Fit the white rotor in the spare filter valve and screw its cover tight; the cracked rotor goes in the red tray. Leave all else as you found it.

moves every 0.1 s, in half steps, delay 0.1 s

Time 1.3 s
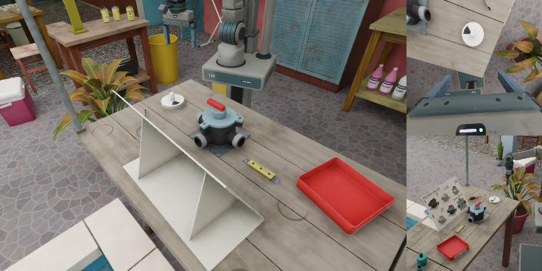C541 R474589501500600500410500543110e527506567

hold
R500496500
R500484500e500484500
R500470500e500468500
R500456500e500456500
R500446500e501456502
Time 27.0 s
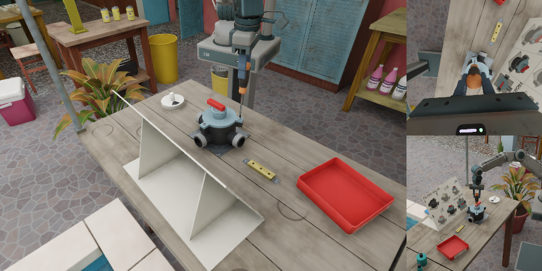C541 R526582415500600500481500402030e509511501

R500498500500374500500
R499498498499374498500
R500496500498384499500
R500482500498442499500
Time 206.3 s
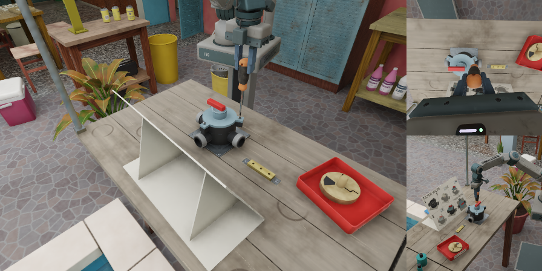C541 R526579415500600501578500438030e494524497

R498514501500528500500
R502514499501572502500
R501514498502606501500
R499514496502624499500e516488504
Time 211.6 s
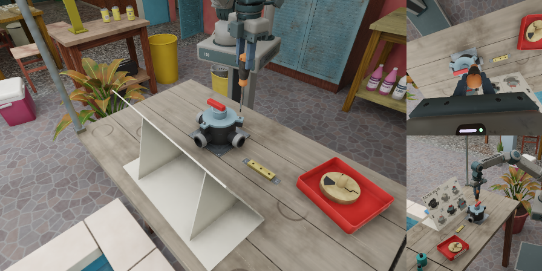C541 R526575415500600500552500415030e497521498

R501528502499432498500
R500520500499456498500
R501516502500492500500
R500514500500524500500
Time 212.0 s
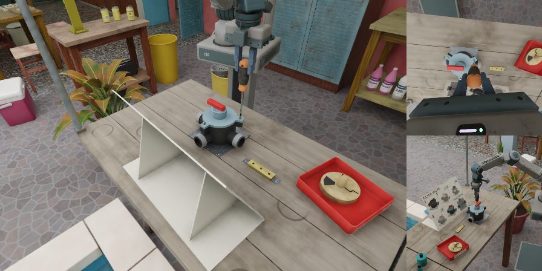C541 R526580415500600500581500441030e495523498

R500512500500548500500
R500508500501564498500e504498499
R502508499502590499500e508496500
R502508499502614499500
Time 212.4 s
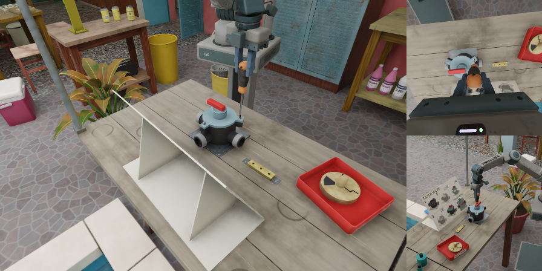C541 R526581415500600499562500421030e496522498

R500508500502626499500
R500508500501628498500
R500508500502630499500e518486503
R500508500502630499500e518486503
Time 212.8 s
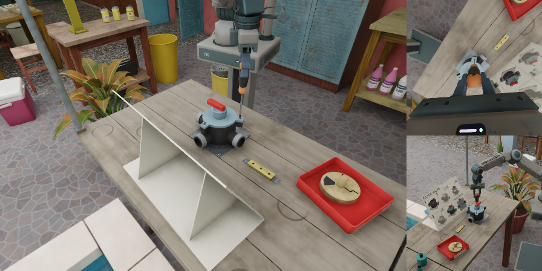C541 R526581415500600500473500404030e500518499

R500508500502630499500e519486503
R498508501502628499500e520486505
R500508500502628499500e521486502
R500508500502630499500e522486504
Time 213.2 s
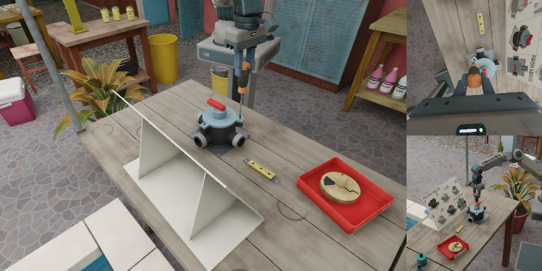C541 R526581415500600500413500451030e503515500

R501508502502630501500e524486504
R501508502502628501500e524488504
R499508502502628501500e524488504
R499508502502630499500
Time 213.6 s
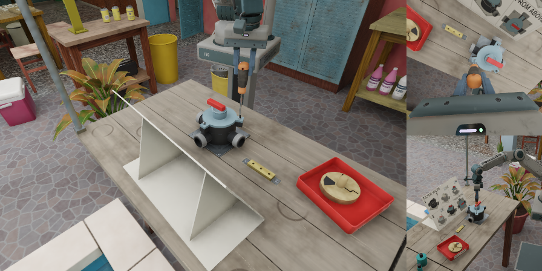C541 R526581415500600500412500548030e509511501

R499508502502630501500
R501508502502630501500
R501508502502628501500
R501508502502628501500e525494499
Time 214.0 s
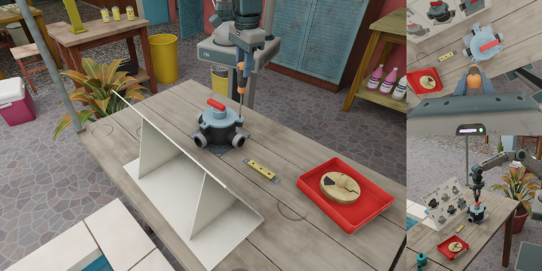C541 R526580415500600499483501599030e515508502

R501508504502630501500e523496500
R501508502502626501500
R501506502504606499500
R501504502504578499500
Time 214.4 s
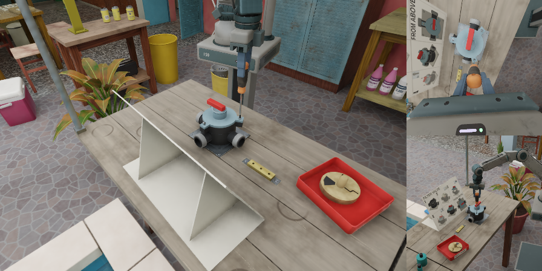C541 R526580415500600499564501577030e519507502

R499490504502528501500
R499476504502476501500
R499464502502426499500
R498468499501394498500
